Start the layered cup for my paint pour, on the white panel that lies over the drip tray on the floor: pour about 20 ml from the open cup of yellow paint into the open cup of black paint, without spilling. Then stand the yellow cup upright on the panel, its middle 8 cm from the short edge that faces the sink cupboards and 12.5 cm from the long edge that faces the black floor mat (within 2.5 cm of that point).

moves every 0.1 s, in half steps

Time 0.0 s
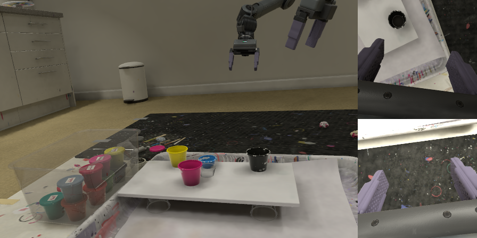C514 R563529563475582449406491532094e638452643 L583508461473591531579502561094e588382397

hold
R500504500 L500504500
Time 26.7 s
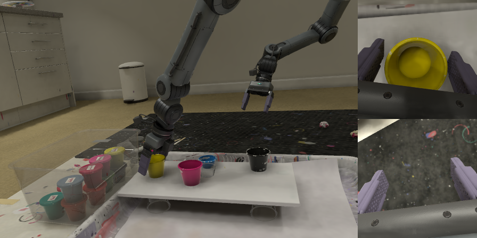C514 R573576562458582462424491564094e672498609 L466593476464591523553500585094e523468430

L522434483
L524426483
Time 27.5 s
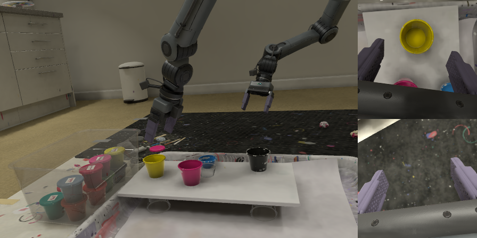C514 R573576562458582461424492564094e672498609 L475566470464590523553500585094e528449409

hold
hold
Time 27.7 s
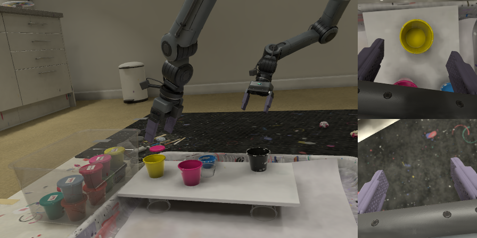C514 R573576562458582462424491564094e672498609 L475566470464590523553500585094e529449409

hold
hold
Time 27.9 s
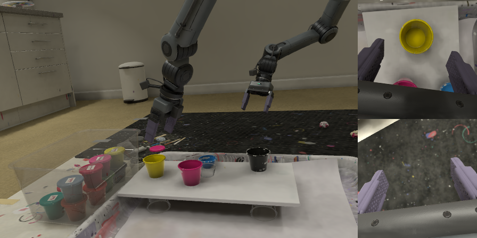C514 R573576562458582462424491564094e672498609 L475566470464590523553500585094e529449409

hold
hold
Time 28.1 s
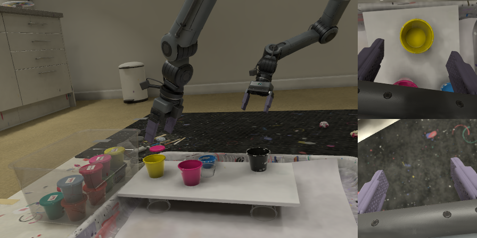C514 R573576562458582462424491564094e672498609 L475566470464590523553500585094e529449409

hold
hold
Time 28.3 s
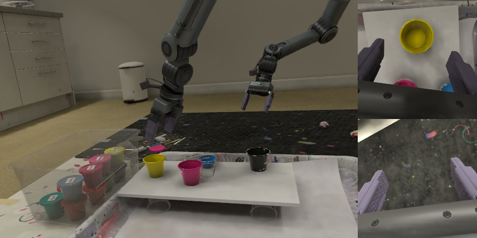C514 R573576562458582462424491564094e672498609 L475566470464590523553500585094e529449409

hold
hold
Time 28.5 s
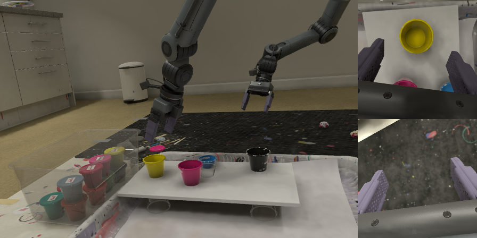C514 R573576562458582462424491564094e672498609 L475566470464590523553500585094e529449409

hold
hold
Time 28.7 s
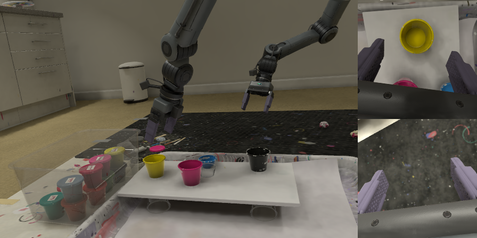C514 R573576562458582462424491564094e672498609 L475566470464590523553500585094e529449409

hold
hold
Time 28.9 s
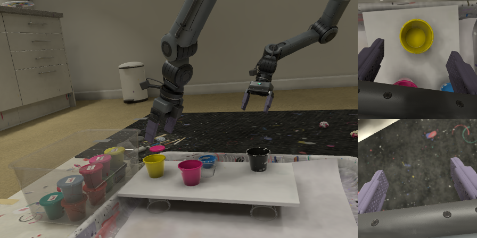C514 R573576562458582462424491564094e672498609 L475566470464590523553500585094e529449409

done
